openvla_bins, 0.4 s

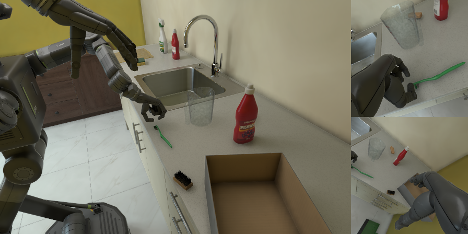R -152 -104 461, 6 85 53, 93 -24 29, 96, tips 15 -12 123, 21 106 124, 4 106 125, -13 107 122, -28 104 102. L -83 19 930, 18 94 29, -89 28 -35, 7, tips 17 -31 107, 18 -62 108, 6 -43 71, -10 -42 62, -22 -40 57. Camera 541, -6 -85 -53

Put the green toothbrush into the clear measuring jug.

128 128 128 128 128 128 255 128 128 128 128 128 128 128 128 128 128 128 128 128 128 128 127 135 131 128 128 128 44 128 128 128 128 128 128 128 126 129 128 128 130 128 128 128
